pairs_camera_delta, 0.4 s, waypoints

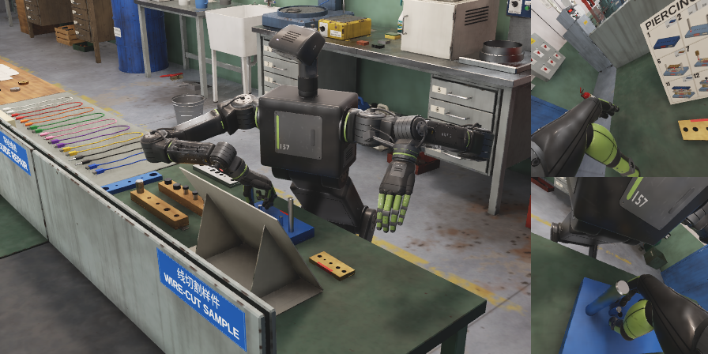R -20 89 1962, 5 90 42, 95 -18 27, 25, tips 15 27 124, 24 67 125, 6 68 125, -10 40 59, -21 39 54. L 306 96 1561, 3 91 41, 44 -38 81, 96, tips 15 12 123, 21 -106 124, 4 -106 125, -13 -107 122, -28 -104 102. Base. Camera 939, -3 -91 -41

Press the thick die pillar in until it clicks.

R: position x=+0 y=-1 z=-1 grip=+5 thumb thumb_x=+0 thumb_y=-7 thumb_z=+0 index index_x=+0 index_y=+6 index_z=+0 middle middle_x=+1 middle_y=+4 middle_z=+0 ring ring_x=+0 ring_y=+0 ring_z=+5 little little_x=+0 little_y=+0 little_z=+5 | L: position x=+0 y=+0 z=+0 rotation rx=-0.1 ry=+0.0 rz=-0.1 | base forward=+0 left=+0 turn_left=+0.0
